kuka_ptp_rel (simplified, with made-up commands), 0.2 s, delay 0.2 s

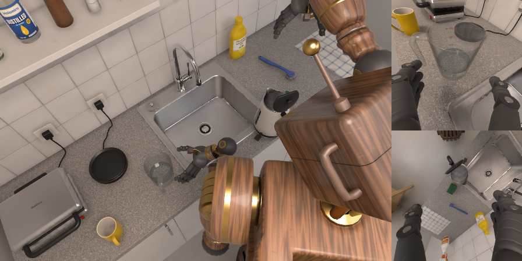R joints 111 -24 2 9 -112 -65, 663 44 1461, 0 0 -100, 0 100 0, 126, tips 0 -75 145, 23 74 147, 0 74 147, -23 74 147. L joints -11 4 114 124 107 -4, 336 448 1017, -16 83 -53, 98 20 2, 125, tips 0 72 145, 23 -70 146, 0 -71 146, -23 -71 147. Torso joints 936. Camera -158 215 2133, 51 15 -85, 15 -99 -8

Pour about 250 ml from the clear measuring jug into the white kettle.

R: PTP_REL {A1 1.60, A2 -0.03, A3 -2.87, A4 0.51, A5 1.45, A6 -0.23}
L: PTP_REL {A1 -0.19, A2 0.16, A3 0.10, A4 -0.29, A5 0.25, A6 -0.02}
L: GRIP(125.4)
